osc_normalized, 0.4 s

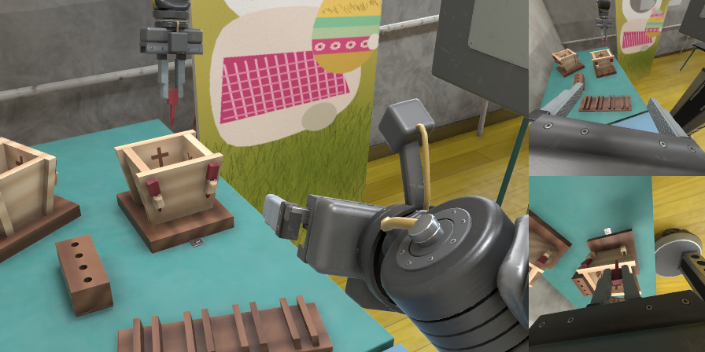R 425 -562 213, 15 23 -96, -99 -3 -16, 18. L 479 128 340, -19 -91 -38, -92 30 -25, 110. Base. Camera 718 486 617, -37 -79 -48, -90 43 0

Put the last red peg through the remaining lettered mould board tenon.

[-0.069, 0.050, -0.247, 0.008, -0.007, 0.060, 1.00, 0.000, 0.000, 0.000, 0.000, 0.000, 0.000, -1.00, 0.000, 0.000, 0.000]
